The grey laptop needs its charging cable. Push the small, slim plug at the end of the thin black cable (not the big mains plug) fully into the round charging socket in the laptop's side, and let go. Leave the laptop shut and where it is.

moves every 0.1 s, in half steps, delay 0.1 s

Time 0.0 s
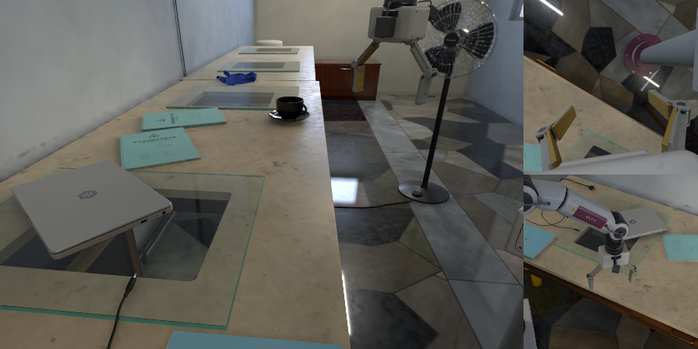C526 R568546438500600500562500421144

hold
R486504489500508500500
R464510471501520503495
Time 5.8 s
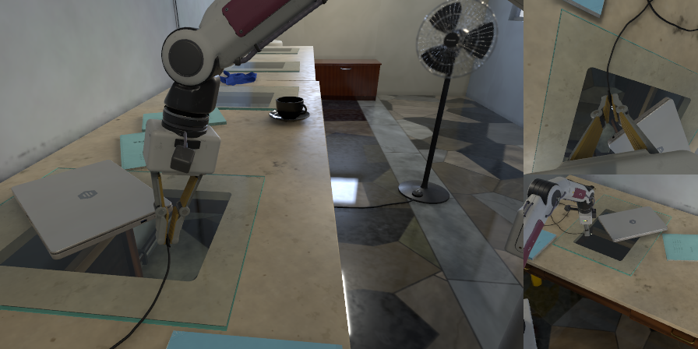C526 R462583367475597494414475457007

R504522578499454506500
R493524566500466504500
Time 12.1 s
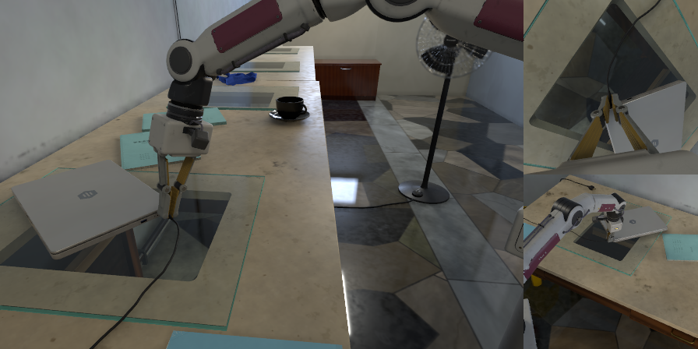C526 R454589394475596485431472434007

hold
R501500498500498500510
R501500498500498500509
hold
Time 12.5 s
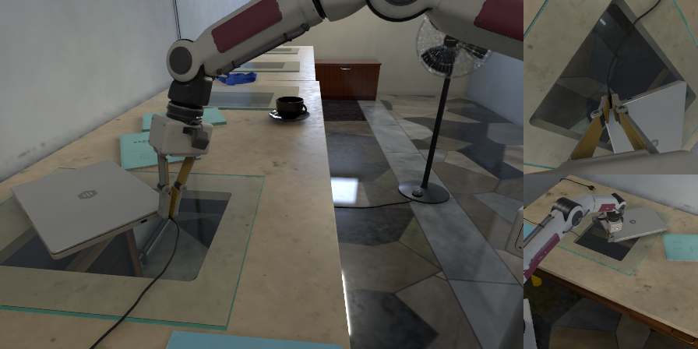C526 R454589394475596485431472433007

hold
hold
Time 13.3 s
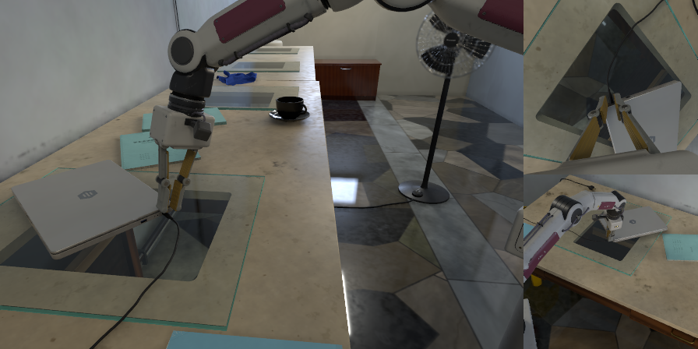C526 R455584394475596485431471433016

R539412486501500503540
R539416482501500503534
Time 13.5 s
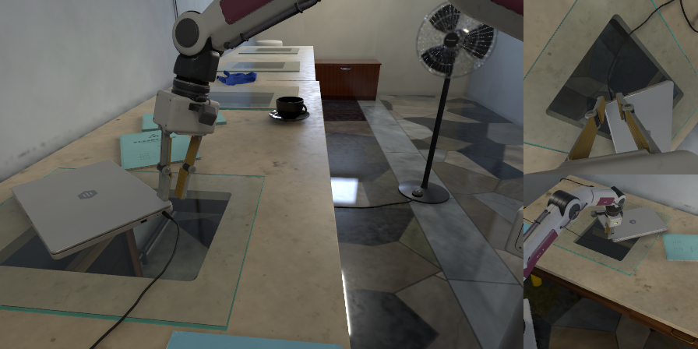C526 R458576393474595485432471433037

R537428482
R527448486
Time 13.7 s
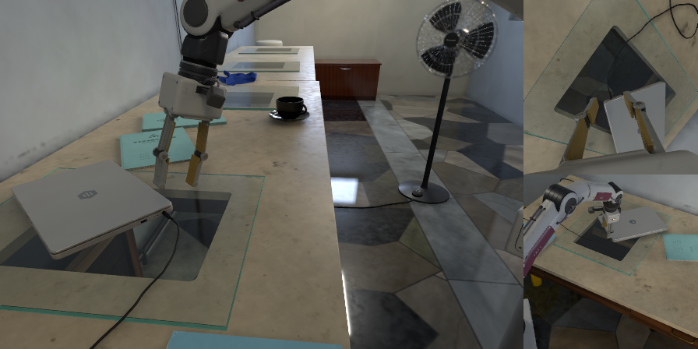C526 R461569392473595485432470433056

R514470492
R505488496
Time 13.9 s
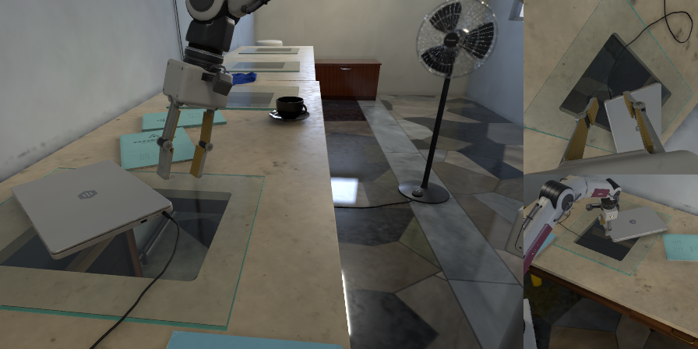C526 R464565391473595485432470433059

hold
hold
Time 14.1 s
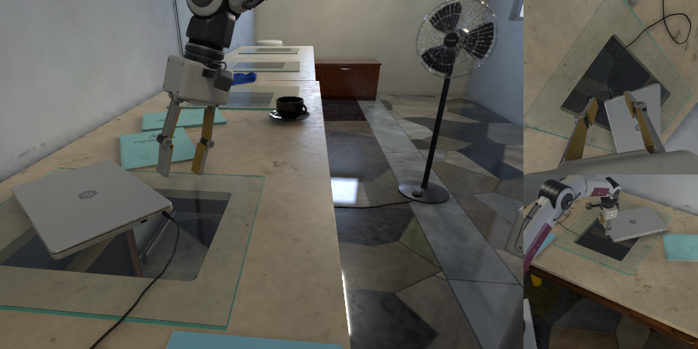C526 R464564390473595485432471433059

hold
hold
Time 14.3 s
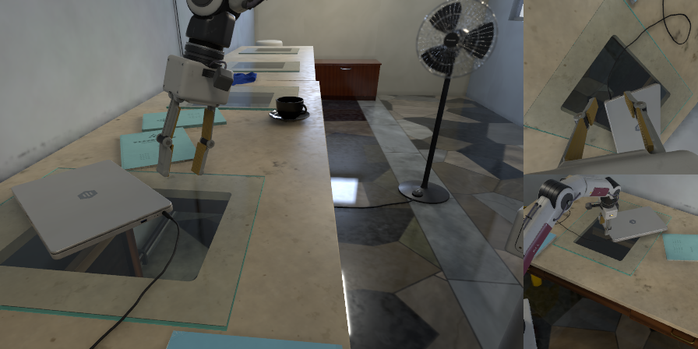C526 R464564390473595485432471433059

hold
hold
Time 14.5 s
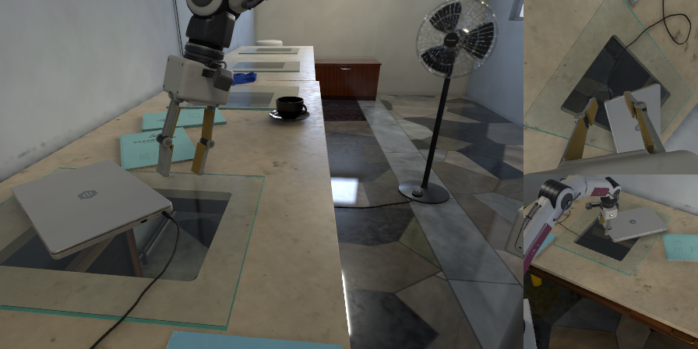C526 R464564390474595485432471433059

hold
hold
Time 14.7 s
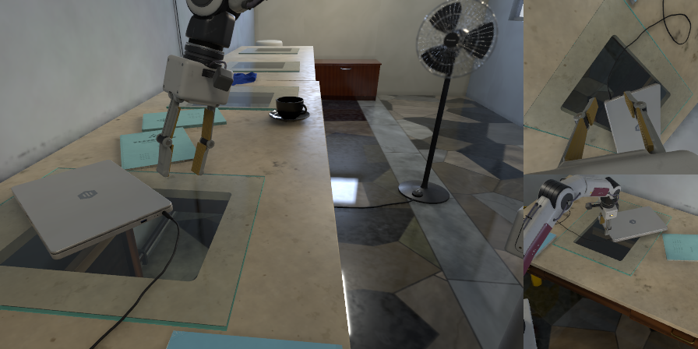C526 R464564390474595485432471433059

done
